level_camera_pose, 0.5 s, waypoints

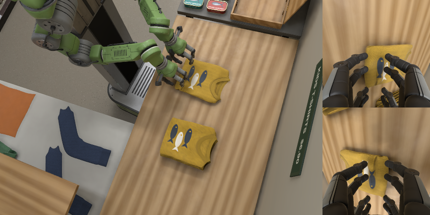R -122 1179 499, 35 93 -14, -87 38 33, 39, tips 18 -27 147, 18 28 147, -18 27 147, -18 -27 147. L -81 1179 607, 35 93 -14, 87 -38 -32, 39, tips 18 27 147, 18 -27 147, -18 -27 147, -18 27 147. Base. Camera 2052, -16 94 30, 99 17 0
R470795375535593486413538533039t500500500i500500500m500500500r500500500 L480795402535593486587462468039t500500500i500500500m500500500r500500500 B500500500

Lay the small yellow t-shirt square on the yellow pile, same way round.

R467805376532594486414534537039t500501500i500499500 L479805402532594486586465463038m500501500
